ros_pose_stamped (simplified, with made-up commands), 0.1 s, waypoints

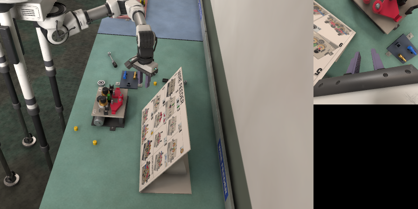R 667 -178 126, 0 -1 -100, -81 59 -1, 29. Base. Camera 712 -1241 1016, 1 72 -69, 100 4 7
pose: {position: {x: 0.6674, y: -0.1777, z: 0.1260}, orientation: {x: 0.455, y: -0.891, z: 0.006, w: 0.001}}
gripper: {position: 0.0294}
base: {forward: 0.0000, left: 0.0000, turn_left: 0.000}

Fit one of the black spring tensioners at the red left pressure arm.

pose: {position: {x: 0.7092, y: -0.1435, z: 0.1153}, orientation: {x: 0.395, y: -0.919, z: 0.002, w: -0.001}}
base: {forward: 0.0001, left: 0.0006, turn_left: 0.000}
